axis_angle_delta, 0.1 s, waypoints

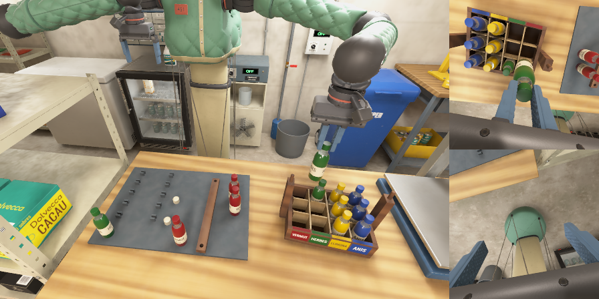R 487 -95 398, 0 0 -100, 0 -100 0, 110. L 801 533 307, 0 -1 -100, -8 -100 1, 20. Base. Camera 1276 360 643, -77 -14 -62, -18 98 -1

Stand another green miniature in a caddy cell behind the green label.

right position: 0.0 0.0 0.0; rotation: 0.87 -0.47 -0.15 0.1
left position: 1.0 3.7 -3.9; rotation: 0.72 -0.37 0.58 0.5; gripper: 0.0
base: 0.0 -0.1 0.0
